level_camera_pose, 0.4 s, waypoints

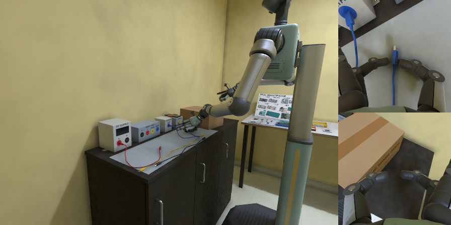R 452 208 1620, -76 61 24, 14 -21 97, 21, tips 0 -20 129, 23 102 129, 0 18 131, -23 103 129. L 133 397 1285, -55 75 36, 80 35 48, 17, tips 0 17 128, 23 -102 130, 0 -17 133, -23 -102 129. Base. Camera 1270, 0 20 98, 100 -1 0
R613552655424561524514479597021t500500500i500500500m500500500r500500500 L533599571445575536580535548017t500500500i500500500m500500500r500500500 B500500500

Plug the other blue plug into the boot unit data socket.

R613552655424561524514479597022m500499500 L534598571446576536580535548014t500499500i500499499m500504497r500500501
